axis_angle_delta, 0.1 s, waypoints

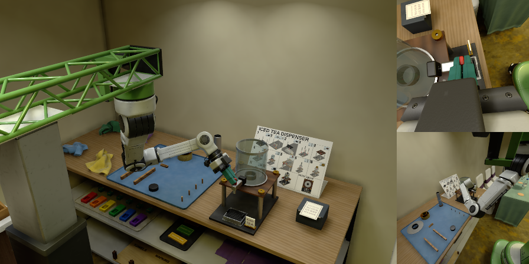R 670 -230 222, -5 -71 -70, -100 7 0, 7. Base. Camera -528 -778 1073, 77 47 -42, 51 -86 -2

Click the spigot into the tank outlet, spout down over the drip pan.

position: 1.0 -0.1 0.0; rotation: -0.24 -0.21 0.95 0.6; gripper: 0.0
base: 0.0 0.0 0.0
